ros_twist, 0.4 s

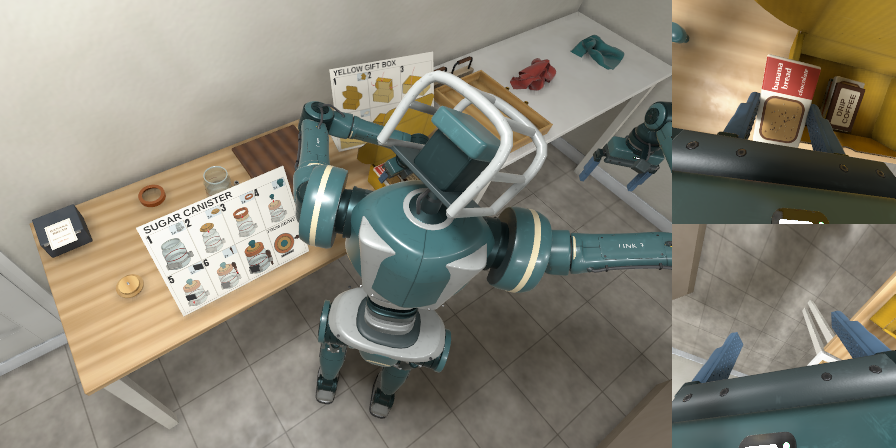R 346 -461 401, 0 0 -100, 0 100 0, 110. L 453 72 131, 24 26 -94, 73 -69 -1, 57. Base. Camera -498 112 1159, 57 7 -82, 22 -97 7

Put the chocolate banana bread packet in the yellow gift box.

right_twist: {linear: {x: 0.000, y: 0.000, z: 0.000}, angular: {x: 0.00, y: 0.00, z: 0.00}}
right_gripper: {position: 0.110}
left_twist: {linear: {x: 0.192, y: -0.154, z: -0.048}, angular: {x: -0.14, y: 0.12, z: -0.03}}
left_gripper: {position: 0.048}
cmd_vel: {linear: {x: 0.000, y: 0.000}, angular: {z: 0.000}}
